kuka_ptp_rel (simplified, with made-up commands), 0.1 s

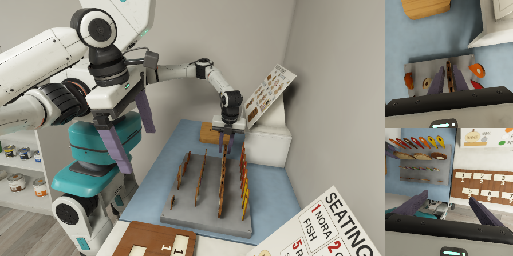R joints 135 83 -93 125 -57 102 -129, 314 -294 280, 17 25 -95, 3 -97 -25, 128. L joints 100 25 -108 89 -87 91 -24, 490 177 63, -1 26 -97, 100 7 0, 26. Torso joints 380. Base. Camera 529 -724 531, -19 90 -39, 97 24 7

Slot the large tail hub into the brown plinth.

L: PTP_REL {A1 0.01, A2 0.04, A3 -0.01, A4 -0.03, A5 -0.01, A6 0.01, A7 -0.07}
L: GRIP(0.1)
